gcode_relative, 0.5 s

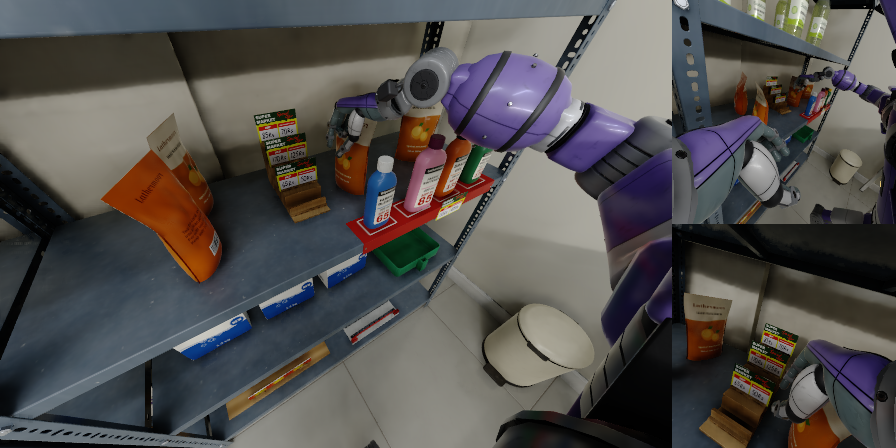R 569 -293 161, 22 34 -91, 96 7 26, 10, tips 15 29 125, 15 64 126, 6 44 75, -10 41 66. L 241 280 214, -41 -58 -71, -82 58 0, 46, tips 15 -16 124, 23 -78 126, 6 -77 125, -10 -40 66. Base. Head -31 44. Camera 157 -43 388, 61 -37 -70, -52 -85 0

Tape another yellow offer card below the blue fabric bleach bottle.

T1 G91 G1 X53.3 Y15.3 Z-15.7 A-3.9 B6.3 C-7.3 S10.3
